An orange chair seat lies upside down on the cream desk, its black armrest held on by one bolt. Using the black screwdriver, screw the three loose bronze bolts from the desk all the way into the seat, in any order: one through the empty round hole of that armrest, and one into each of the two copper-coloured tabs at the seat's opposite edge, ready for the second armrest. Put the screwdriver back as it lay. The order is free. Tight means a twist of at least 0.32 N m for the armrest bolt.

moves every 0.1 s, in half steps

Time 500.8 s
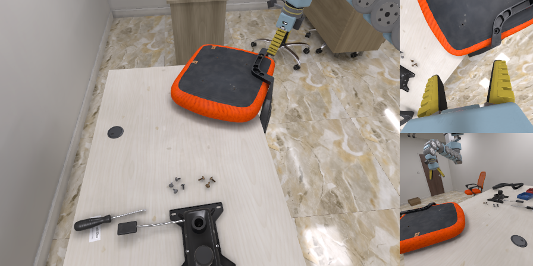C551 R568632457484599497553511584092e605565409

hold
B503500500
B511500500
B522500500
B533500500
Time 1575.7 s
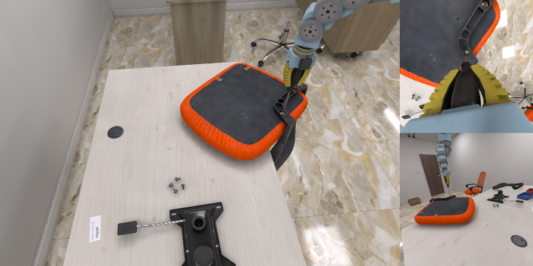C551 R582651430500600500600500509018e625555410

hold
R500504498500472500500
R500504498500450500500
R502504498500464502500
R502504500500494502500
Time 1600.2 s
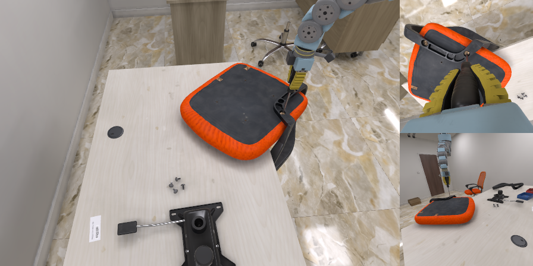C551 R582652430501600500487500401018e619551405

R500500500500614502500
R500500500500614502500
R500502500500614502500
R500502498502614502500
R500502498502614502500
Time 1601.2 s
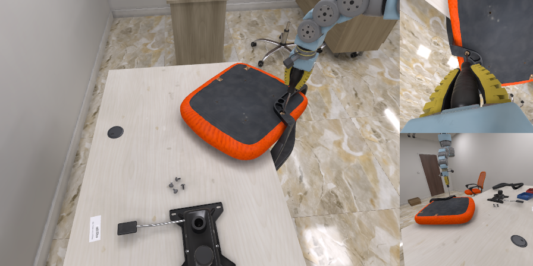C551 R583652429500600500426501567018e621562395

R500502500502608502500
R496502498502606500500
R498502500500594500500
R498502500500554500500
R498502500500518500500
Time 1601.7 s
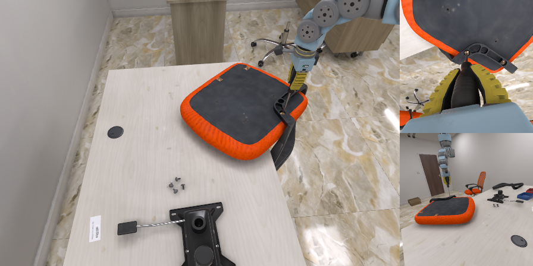C551 R582652429500600500502500600018e621563394

hold
hold
R502498500500484502500
R502494500500474502500
R496490500500482498500
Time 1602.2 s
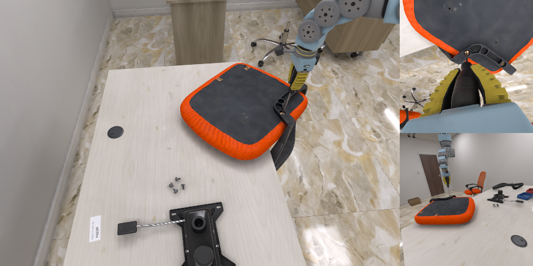C551 R583651429499600500494500600018e622562394

R496490500500486498500
R500496500500454500500
R498498498500414500500
R498498500500398500500
R498498498500396500500e494484505
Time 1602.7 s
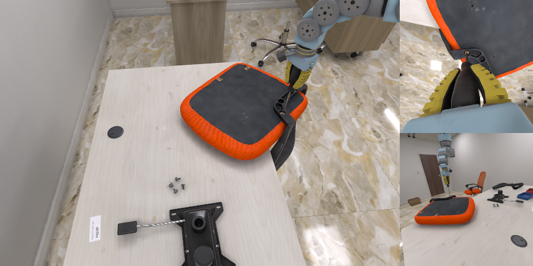C551 R582650429500600500449500586018e621562394

R500500500500394500500
R498500504498394500500
R502502502498394500500
R500498498500392500500e492464517
R500498498500390500500
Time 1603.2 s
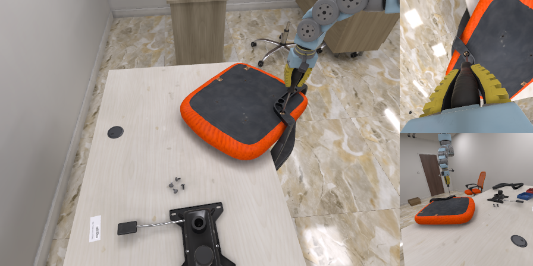C551 R582651429500600500400500490018e619556397

R498494502498388500500
R499496506498390500500
R500498500500390500500
R502500498500390500500
R498498502498390500500
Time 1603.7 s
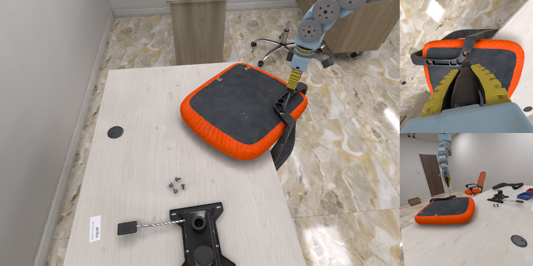C551 R582650429500600501451501413018e619549403

R498500502498388498500
R498502500498388500500
R498500500498390500500
R500500500500390500500
R502500498500390502500
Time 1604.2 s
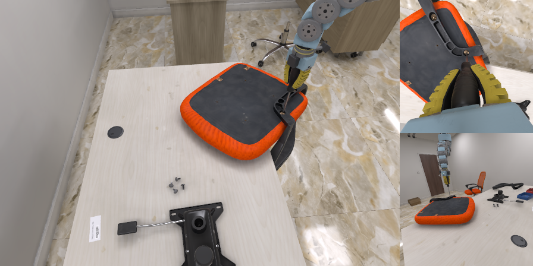C551 R582650429501600500562500422018e620550407

R500500502498390500500
R500500504498390500500
R498502500498390500500
R500500502498424500500
R498498502498470502500
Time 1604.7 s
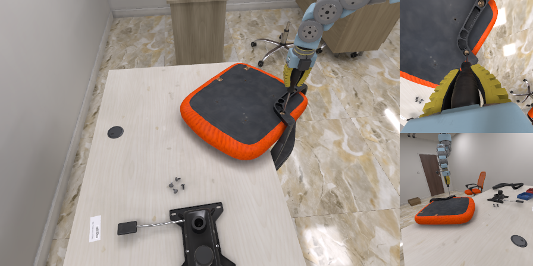C551 R581651429501600500600499506018e624554409

hold
R502500500500500500500
R500500498
R500500498500504500500
R500502500500510500500
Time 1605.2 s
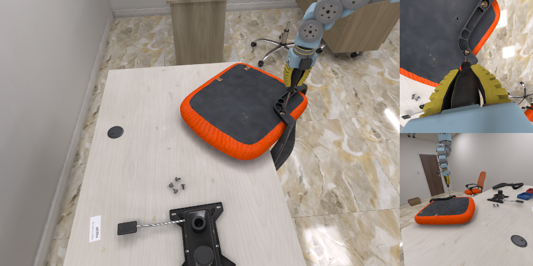C551 R582651429500600500600500508018e625554410

R500502500500486500500
R500502500500450500500
R502504498500452500500
R502504498
R502504498500528500500
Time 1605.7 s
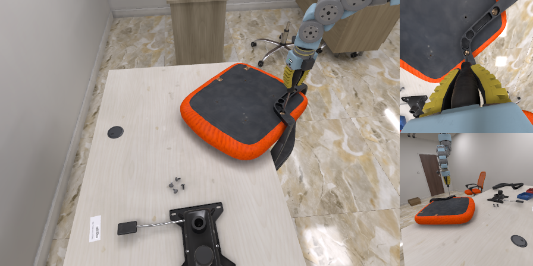C551 R582651429501600500595499532018e626556410

R500504500500574500500
R502504500500566500500
R502504500500528500500
R504504500500494500500
R504504500500472500500
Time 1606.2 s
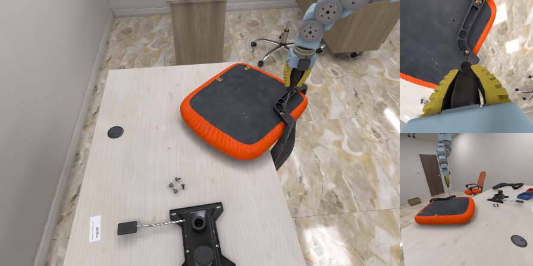C551 R582651429500600500600500495018e625553409

R502504500500474498500
R500504500
R500502500500498500500
hold
hold
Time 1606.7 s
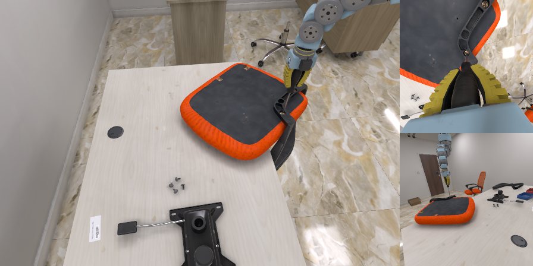C551 R582652429500600500600500509018e625555410

R500500500
R500502500
R500504500500534500500
R500502502500582500500
R498502502500608498500
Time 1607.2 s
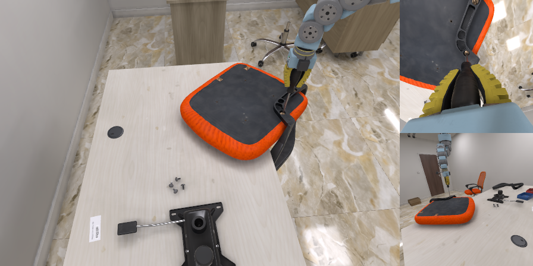C551 R582652430500600500598500480018e624554409

R500502502500614500500
R500502500502616500500
R502502498502616500500
R502502498502614500500
R502502500500614500500
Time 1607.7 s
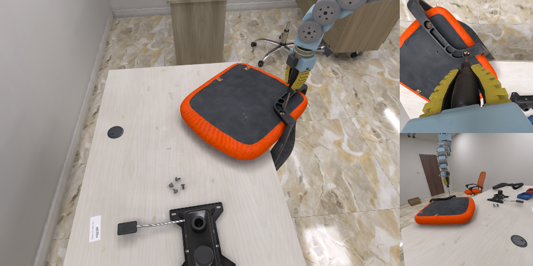C551 R582652430500600500537500407018e620551407

R500502500500614500500
R500502500500614500500
R502502500500614500500e495516476
R500502498502614500500
R502502496502614500500
